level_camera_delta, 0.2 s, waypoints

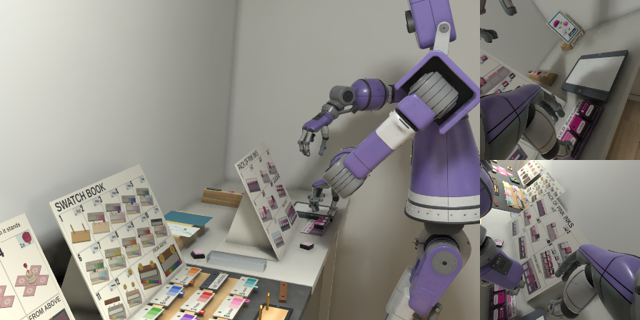R 285 382 2049, 0 100 0, -89 0 -46, 42, tips 16 19 124, 24 75 125, 6 76 125, -10 40 66. L 321 559 1953, -8 99 -7, 71 1 -70, 42, tips 15 -18 124, 24 -75 125, 6 -75 126, -10 -40 66. Base. Camera 625, 2 21 98, 100 -8 0

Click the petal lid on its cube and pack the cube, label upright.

R500500500500500500499t500500500i500501500m500500500r500500499 L497497492498508500501t500500500m500500500r500500500 B500500500
